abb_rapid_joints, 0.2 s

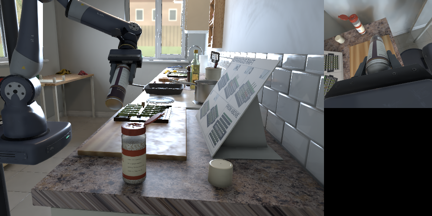R joints -18 20 91 -42 87 118, 443 -33 187, 0 -71 -71, -100 0 -1, 53. Torso joints 496. Base. Camera 652 -812 285, -9 97 -23, 100 10 1
MoveAbsJ [-18.0,20.2,90.8,-42.4,87.0,117.7], vmax, fine, tool0;
g_MoveTo 52.8;
Set_torso [496.4];
Set_base [0.0,0.0,0.0];

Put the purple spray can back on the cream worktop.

MoveAbsJ [-14.4,19.3,91.9,-43.1,84.6,115.1], vmax, fine, tool0;
g_MoveTo 45.2;
